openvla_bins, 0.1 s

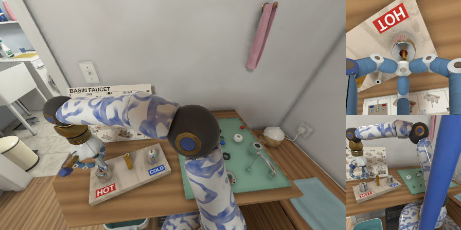R -277 183 489, -1 77 64, -82 -37 44, 19, tips 0 -18 132, 15 8 133, -15 8 132. Base. Camera 570, 0 -78 -62

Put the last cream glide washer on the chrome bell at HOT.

127 131 129 127 128 128 8 128 128 128 128 128 128 128 128 128 128 128 128
